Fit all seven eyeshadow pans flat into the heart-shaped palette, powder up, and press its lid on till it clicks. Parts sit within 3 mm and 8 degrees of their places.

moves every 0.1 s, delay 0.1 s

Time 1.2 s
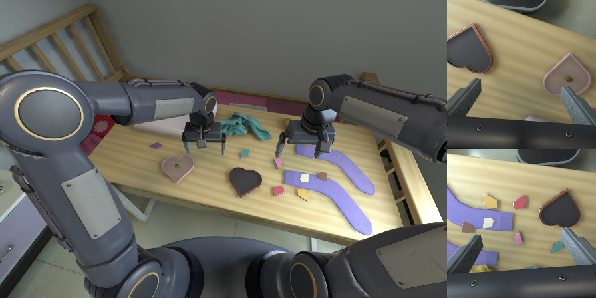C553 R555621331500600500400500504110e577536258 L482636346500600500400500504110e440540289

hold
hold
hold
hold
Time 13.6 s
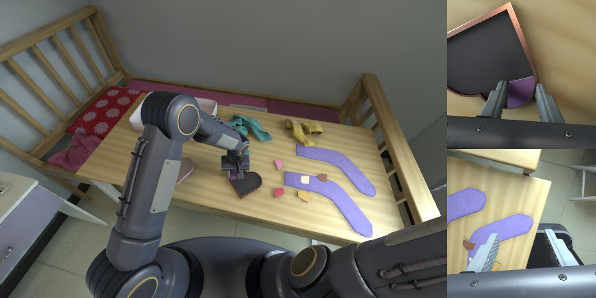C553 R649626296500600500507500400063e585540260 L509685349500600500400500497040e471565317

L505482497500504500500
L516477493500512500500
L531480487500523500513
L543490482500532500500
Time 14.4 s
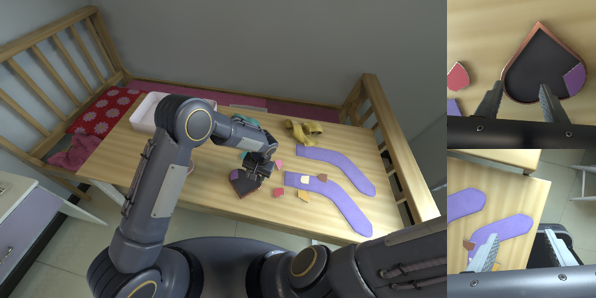C553 R649626296500600500507500400063e585540260 L530676341500600500412500548049e479566314

L546509481500535499500
L537516484500528499500
L522516490501518500500
L509508495501508500500
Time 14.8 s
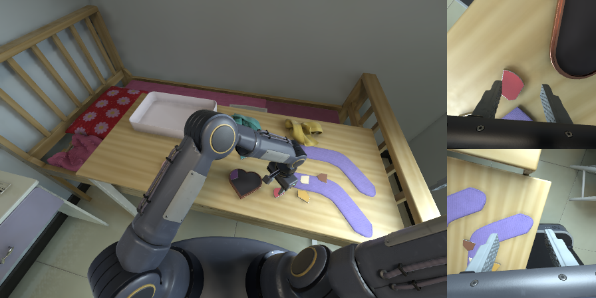C553 R649626296500600500507500400063e585540260 L551679333500600499451500587053e491576314

L502501498
hold
hold
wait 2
L498499500
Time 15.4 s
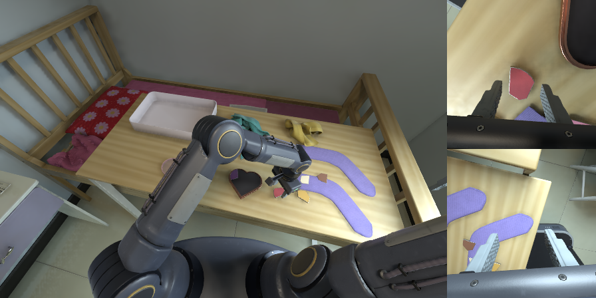C553 R649626296500600500507500400063e585540260 L555682331500600500461500592053e494578313

hold
hold
hold
L499507499
L500514499
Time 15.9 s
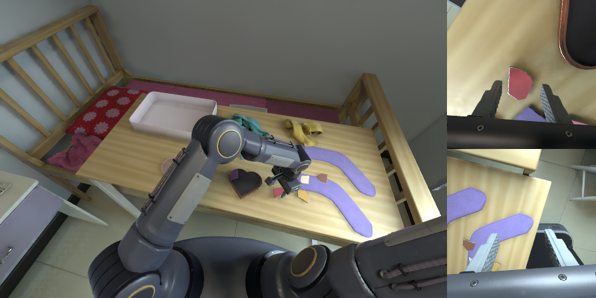C553 R649626296500600500507500400063e585540260 L555682331500600500461500592053e494578313

L500513499
L499506500500500499483
hold
L499499499
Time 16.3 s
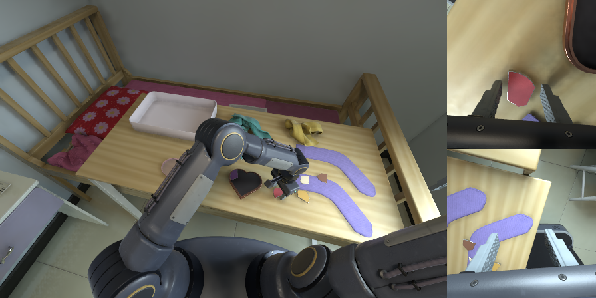C553 R649626296500600500507500400063e585540260 L555687331500600500461500592053e495581314

hold
hold
hold
L499498499500500500496
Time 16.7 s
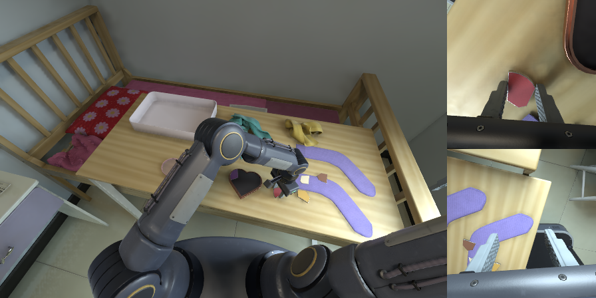C553 R649626296500600500507500400063e585540260 L555687331500600500461500592038e495581314

L499493499
L498486500500501500500
L492477503500511500500e486490504
L484471507500522500500e477486508
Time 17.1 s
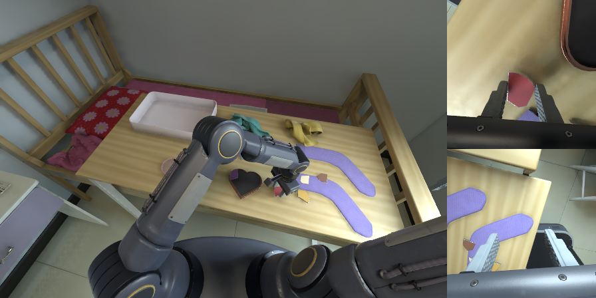C553 R649626296500600500507500400063e585540260 L555683331500600500463500593038e494579314

L475477512500536500500e470490514
L469489516500547500500
L465497518500552500500
L465499517500552500500
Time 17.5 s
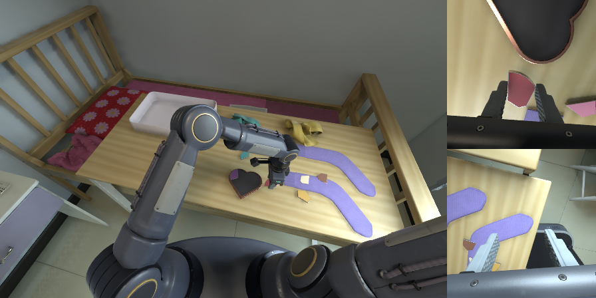C553 R649626296500600500507500400063e585540260 L544676338500600500519500598038e482575319

L465500517500554500500
L465500518500553500500
L465502518500553500500
L465506517500552500500
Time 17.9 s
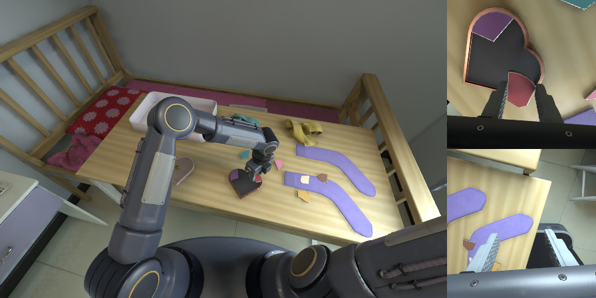C553 R649626296500600500507500400063e585540260 L530676345500600500582500557038e467577326

L472512513500542500500
L480517509501531500500
L489513504501517500500
hold
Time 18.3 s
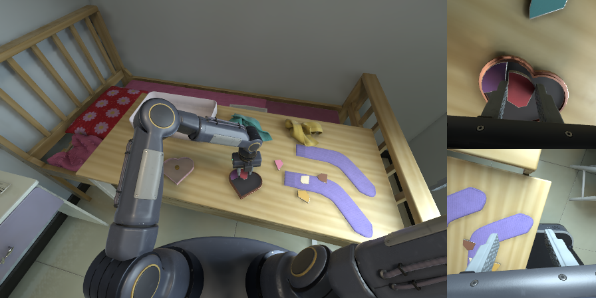C553 R649626296500600500507500400063e585540259 L519682351500600500600500505038e456582330

hold
L500499499500500500500
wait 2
L499499500
L499500501
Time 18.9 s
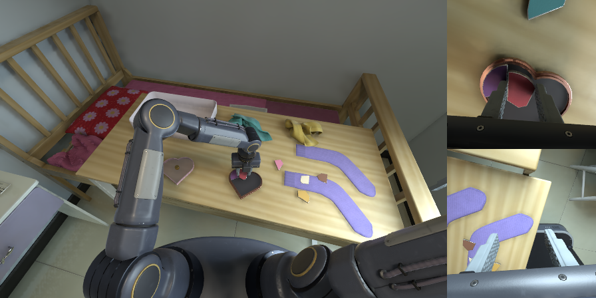C553 R649626296500600500507500400063e585540260 L519682351500600500600500503038e455582331

L499503500
L498506500
L498505501
L497501503
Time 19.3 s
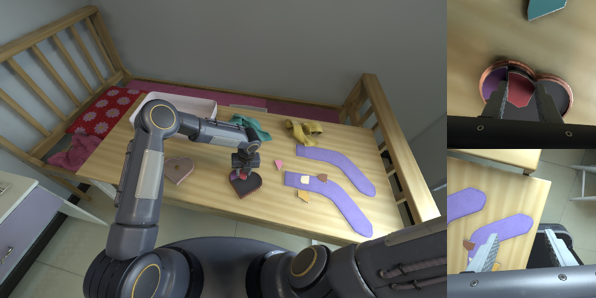C553 R649626296500600500507500400063e585540260 L519683351499600500600501503038e456583331

hold
L498499501
hold
hold
